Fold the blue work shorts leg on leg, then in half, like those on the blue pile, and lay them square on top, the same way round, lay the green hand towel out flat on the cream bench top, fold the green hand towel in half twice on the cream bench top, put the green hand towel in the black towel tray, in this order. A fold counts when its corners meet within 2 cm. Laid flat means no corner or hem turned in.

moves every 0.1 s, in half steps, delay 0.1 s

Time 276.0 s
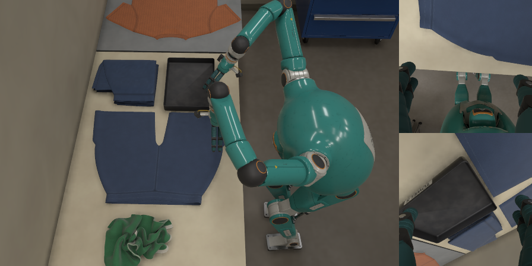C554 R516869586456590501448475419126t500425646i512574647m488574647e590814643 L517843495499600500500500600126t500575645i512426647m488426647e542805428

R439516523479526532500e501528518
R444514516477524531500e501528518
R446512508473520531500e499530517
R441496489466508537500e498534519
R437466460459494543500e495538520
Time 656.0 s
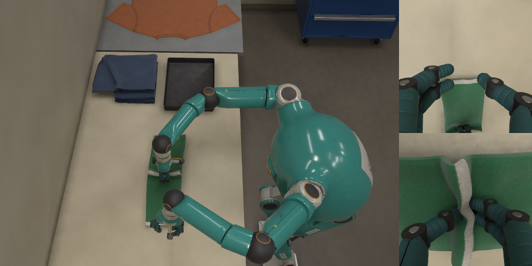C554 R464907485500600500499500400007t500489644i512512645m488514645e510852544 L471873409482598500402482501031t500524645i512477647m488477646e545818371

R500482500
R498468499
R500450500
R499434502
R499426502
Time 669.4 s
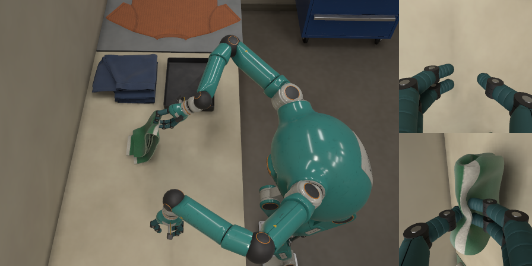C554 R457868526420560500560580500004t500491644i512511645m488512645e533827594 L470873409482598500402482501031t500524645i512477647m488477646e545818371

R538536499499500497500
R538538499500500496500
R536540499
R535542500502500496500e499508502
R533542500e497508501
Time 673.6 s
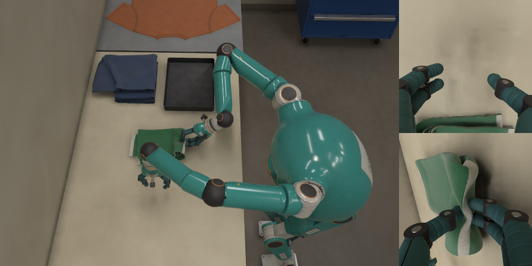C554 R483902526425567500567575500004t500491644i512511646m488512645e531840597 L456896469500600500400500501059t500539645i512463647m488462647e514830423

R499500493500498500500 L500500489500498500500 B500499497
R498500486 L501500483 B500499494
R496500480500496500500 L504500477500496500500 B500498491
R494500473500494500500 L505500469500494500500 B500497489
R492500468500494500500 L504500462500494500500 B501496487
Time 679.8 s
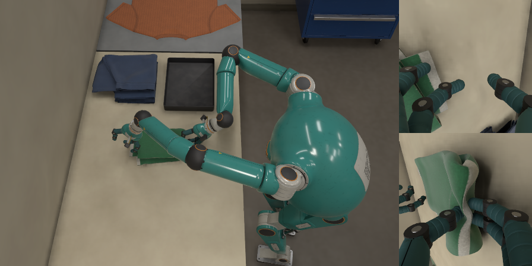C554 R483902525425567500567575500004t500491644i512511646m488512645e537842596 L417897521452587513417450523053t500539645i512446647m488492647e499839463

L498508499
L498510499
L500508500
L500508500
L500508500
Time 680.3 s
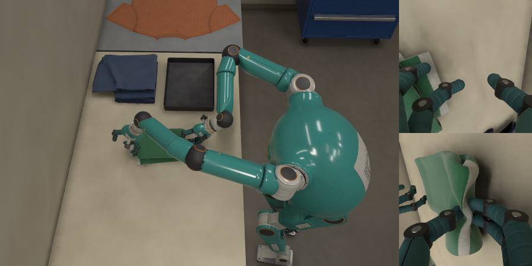C554 R483902525426567500567574500004t500491644i512511646m488512645e537842596 L416899521452587513417450523053t500539645i512446647m488492647e499840463

L500508500
L500508500
L500508500
L500508500
L498510499
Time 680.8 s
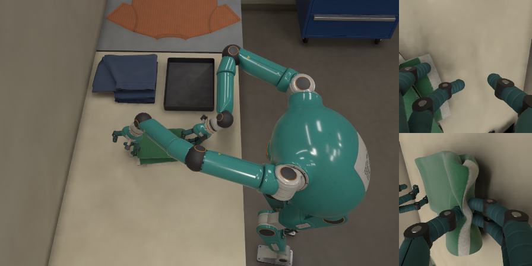C554 R483902525425567500567575500004t500491644i512511646m488512645e537842596 L416901521452587513417450523053t500539645i512446647m488492647e499841463

L500500500
L500498500
hold
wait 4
L498502499
L498502495
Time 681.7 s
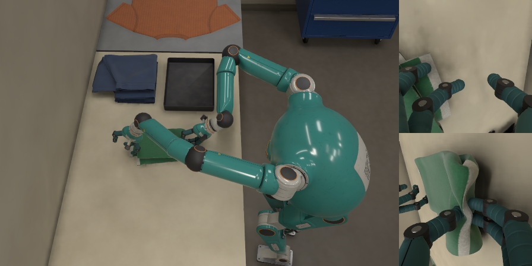C554 R483902525425567500567575500004t500491644i512511646m488512645e537842596 L416901521452587513416450523052t500539645i512447647m488492647e499841463

L499502493
L500502491
L500502491
L500504491
L500504491
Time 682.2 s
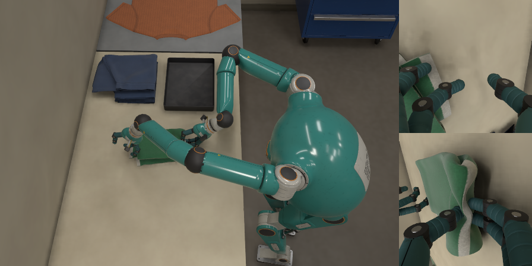C554 R483902525425567500567575500004t500491644i512511646m488512645e537842596 L416901519452587513416450523052t500539645i512447647m488492647e498840461

L500504489
L500504491
L500504491
L500504491
L498504490
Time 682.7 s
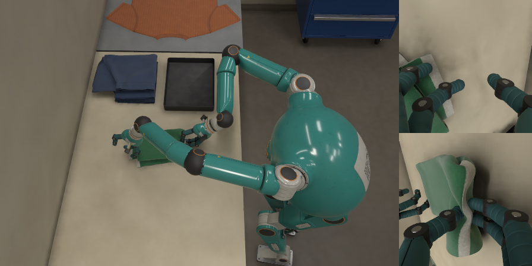C554 R483902526425567500567575500004t500491644i512511646m488512645e537842596 L417902517452587513416450523052t500539645i512448647m488492647e498840459

L500504491
hold
hold
hold
L498498499i500516499m500476500
R500498500 L499492497i500518499
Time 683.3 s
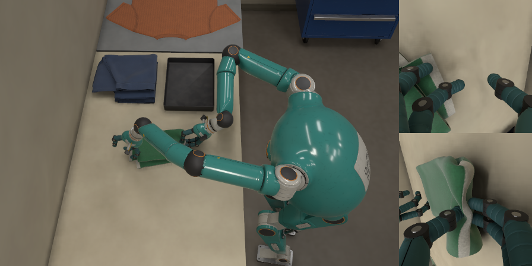C554 R483902526425567500567575500004t500491644i512511646m488512645e537842596 L417902515452587513416450523051t500539645i512449647m488492647e498839457

R500496500 L498482495i500520499m500476500
R500494500 L498472495i500506500m500484499
R500490500 L500466491i500499500
R497488501 L501466487i500495501m500495500
R496482500501502498500 L501472483502498496500
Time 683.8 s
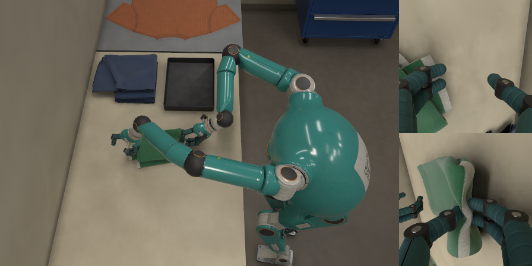C554 R483901526425567500567575500004t500491644i512511646m488512645e537841597 L416896514452587513417450523057t500539645i512466646m488464647e498836455

R494474499500502496500 L504482477501496494500
R492468499500500496500 L509490471498496490500i500499500
R489464500500500496500 L517496468499496488500
R488464501501500494500 L521498468499494488500
R487464501501500494500e507470499 L525498469499494488500e505482474
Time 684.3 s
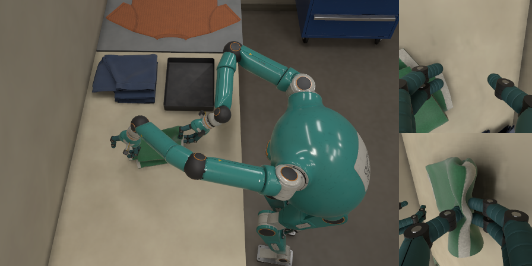C554 R481893526428569500569572500004t500491644i512511646m488512645e538837597 L419892507457590511413456521060t500539645i512462647m488462647e498833450

R486464502500500496500 L527498470500496491500
R486462502500500496500 L526498472500496491500
R487462501500500496500 L526500472500496491500
R485462500500500496500 L526500472500496491500
R484464502500500496500 L526500472498496490500
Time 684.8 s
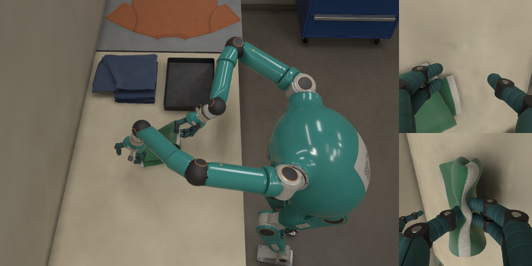C554 R477883526431573500573569500004t500491644i512511646m488512645e539830596 L426891499465593509408464517060t500539645i512462647m488462647e499829441

R484464502 L527498475498496490500
R484464502500500496500 L525498474500496491500
R485462500 L522498475500496491500
R483462499500500496500e501480487 L520500476500496491500
R482464501500500496500e501480487 L519500478500496491500
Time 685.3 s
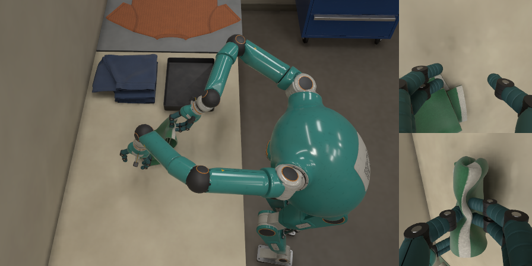C554 R473873526434575500575566500003t500491644i512511646m488512646e540826595 L433891491472596507405472513060t500539645i512462647m488462647e501828434

R484464502501500494500e501482487 L516500479498496490500
R485464500501500494500 L514500480498496490500e504496491
R483464499501500494500 L514502480498496490500e504496491
R480462500501500494500m500489496 L513500482499496493500e503492493
R480466500501500494500 L515502482499496493500e501496494
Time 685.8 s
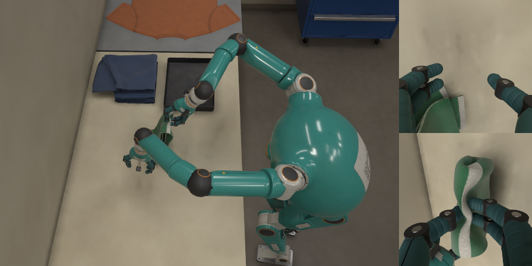C554 R468863526439579500579561500003t500491644i512512646m488512646e540821591 L438891485480598505403480510060t500539645i512462647m488462647e502827430

R482464501501500494500 L515502482497496492500
R480464500500500496500 L512502483497496492500
R480464500500500496500 L509502484499496493500
R479466502499502493500 L509502484500496491500
R478464499499500493500 L511504485500496491500
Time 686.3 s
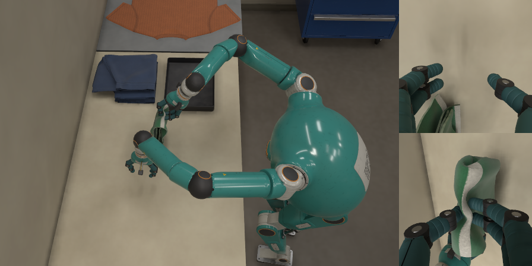C554 R463853526444583500583556500003t500491644i512512646m488513646e539818586 L441892481487599503401487506060t500539645i512462647m488462647e503826428

R478464499501500494500 L511504485497496492500
R480466500501500494500 L508504486497496492500
R479466502501500494500 L508504488499496493500
R478466501500500496500 L508504488499496493500
R480470500500500496500 L505504489499496493500
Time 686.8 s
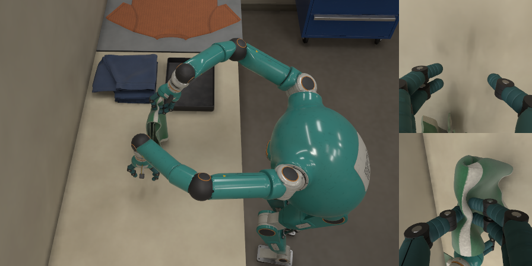C554 R458843526450586500586550500003t500492644i512512646m488513646e538815577 L444893477495600502400495503060t500539645i512462647m488462647e503827427

R483474499502500496500 L503502493498498495500
R487480499502502496500 L503502497498498495500
R491488500 L502502496
R496494500500500500500
hold
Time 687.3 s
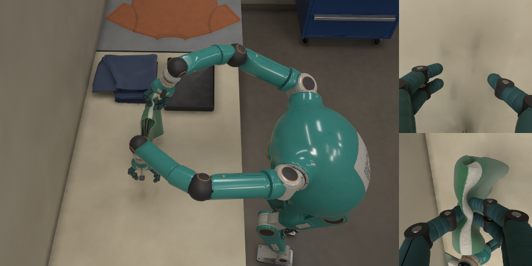C554 R454837526453588501588547499003t500492644i512512646m488513646e537814567 L445894475500600500400500500060t500539645i512462647m488462647e502828427

R500498500
hold
hold
hold
hold
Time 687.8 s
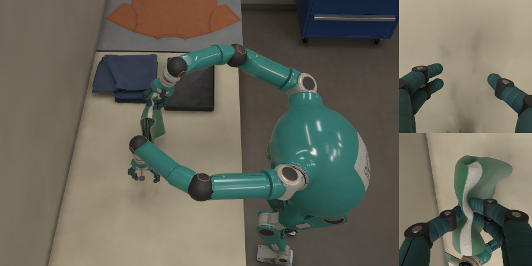C554 R453837526453588500588547500003t500492644i512512646m488513646e537814567 L445894475500600500400500500060t500539645i512462647m488462647e502828427

hold
hold
hold
hold
hold
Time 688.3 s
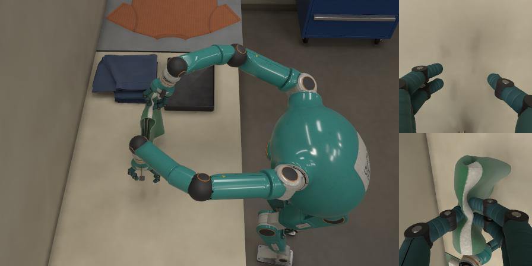C554 R453837526453588500588547500003t500492644i512512646m488513646e537814567 L445894475500600500400500500060t500539645i512462647m488462647e502828427

hold
hold
hold
hold
hold
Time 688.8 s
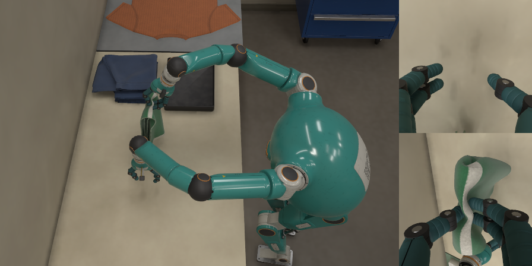C554 R453837526453588500588547500003t500492644i512512646m488513646e537814567 L445894475500600500400500500060t500539645i512462647m488462647e502828427

hold
hold
hold
hold
hold
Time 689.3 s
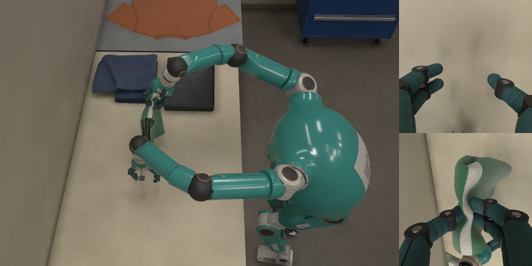C554 R453837526453588500588547500003t500492644i512512646m488513646e537814567 L445894475500600500400500500060t500539645i512462647m488462647e502828427

hold
hold
hold
hold
hold
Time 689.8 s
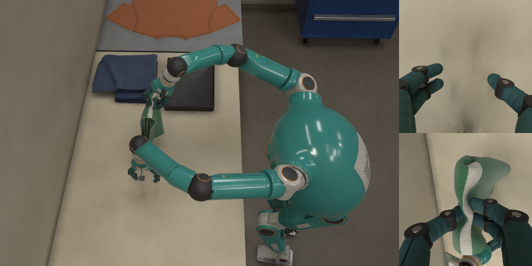C554 R453837526453588500588547500003t500492644i512512646m488513646e537814567 L445894475500600500400500500060t500539645i512462647m488462647e502828427

hold
hold
hold
hold
hold
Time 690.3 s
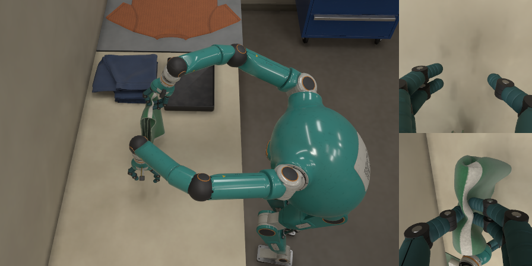C554 R453837526453588500588547500003t500492644i512512646m488513646e537814567 L445894475500600500400500500060t500539645i512462647m488462647e502828427

hold
hold
hold
hold
hold
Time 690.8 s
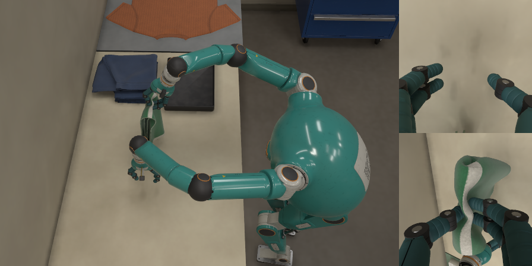C554 R453837526453588500588547500003t500492644i512512646m488513646e537814567 L445894475500600500400500500060t500539645i512462647m488462647e502828427

hold
L501500503504500500500
L502500505509500500500
L502500505515500500500
L503502508520500500500
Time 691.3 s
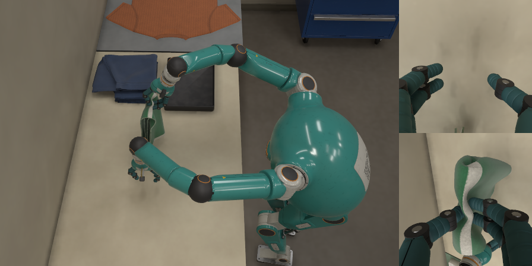C554 R453837526453588500588547500003t500492644i512512646m488513646e537814567 L445894476500600505400500500060t500539645i512462647m488462647e502828426

L503502508524500500500
L504502511529500500500
L504502511529500498500e508510468
L503502512529500498500
L503502512529500500500
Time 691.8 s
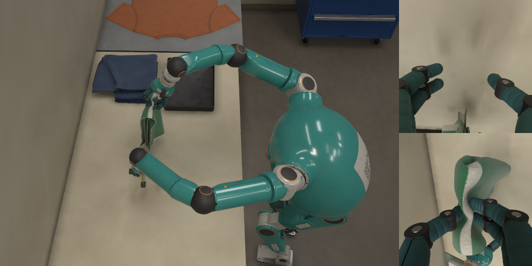C554 R453837526453588500588547500003t500492644i512512646m488513646e537814567 L446894479500596529400500500060t500539645i512462647m488462647e504831417

L502502510529500500500
L502502510530500501500
L504504511530500501500
L504502511529500498500
L503502512529500498500
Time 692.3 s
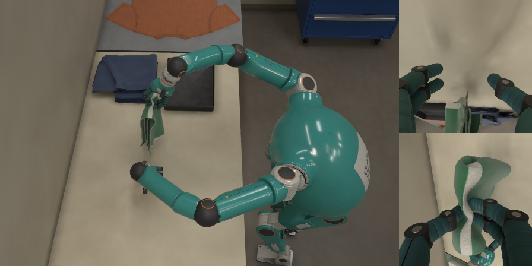C554 R453837526453588500588547500003t500492644i512512646m488513646e537814567 L447894482500584554400500500060t500539645i512462647m488462647e507837408

L503504512529500500500
L504504511529500500500
Re500500500 L504502511527500499500e507538479
L502502510522500499500e508540482
L502502505517500501500e507530485
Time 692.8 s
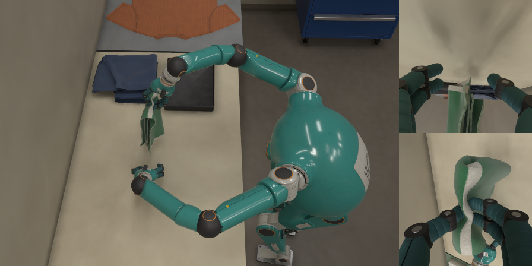C554 R453837526453588500588547500003t500492644i512512646m488513646e537814567 L448895486501567574400500501060t500539645i512462647m488462647e509845402

L500502504513500501500
hold
hold
hold
hold
L502498501503498499500t500496500i500504500m500504500e502512495
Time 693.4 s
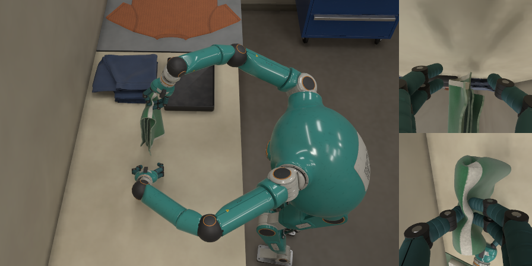C554 R453837526453588500588547500003t500492644i512512646m488513646e537814567 L448895487500562579400500501060t500539645i512462647m488462647e509850400

L504496502507496499500t500488500i500512500m500512500
L505494504509492500500i500512500m500512500
L503490508513490501500t500489500i500512500m500512500
L504492515515490500500t500493499i500506499m500506499e512522483
L504492521517488501500t500497500i500503500m500503500e512532483
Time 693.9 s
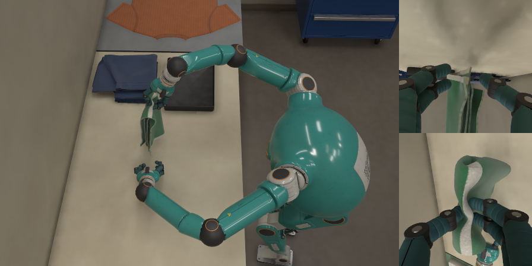C554 R453837526453588500588547500003t500492644i512512646m488513646e537814567 L449893488496556583400500495038t500528645i512473647m488473647e511852397

L503494528517486501500t500493498i500506498m500506498e510532487
L502494534519488502500t500485496i500512497m500512497e504532495
L501496542517490501500t500497499i500503499m500503499e498536505
L498500548514490502500t500505502i500497501m500497501e496536509
L496498549510492502500t500509503e490532517
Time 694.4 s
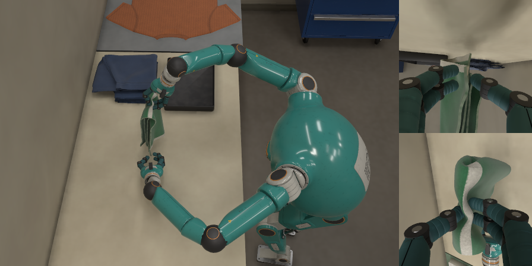C554 R453837526453588500588547500003t500492644i512512646m488513646e537814567 L449891498485541590401501483016t500516643i512483645m488483645e513861395

L495498546508494501500e488528521
L493500534
L494500524502498501500
L497500512
L500502504
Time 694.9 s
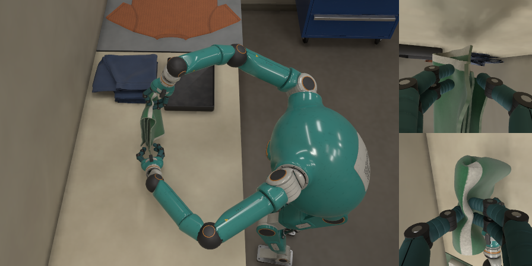C554 R453837526453588500588547500003t500492644i512512646m488513646e537814567 L447891507481536591402500480029t500524646i512477646m488478646e510867400

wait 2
Lt500496500i500503500m500504500
Lt500495500i500504500
Lt500495500m500504500
Lt500495500i500504500m500504500
Lt500495500i500504500m500504500
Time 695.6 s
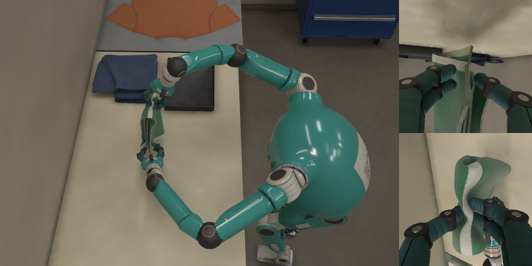C554 R453837526453588500588547500003t500492644i512512646m488513646e537814567 L447891508481536591402500479023t500520646i512480646m488480646e510867401

Lt500495500i500504500m500504500
Lt500495500i500504500m500504500
Lt500495500i500504500m500504500
Lt500495500i500504500m500504500
Lt500495500i500504500m500504500
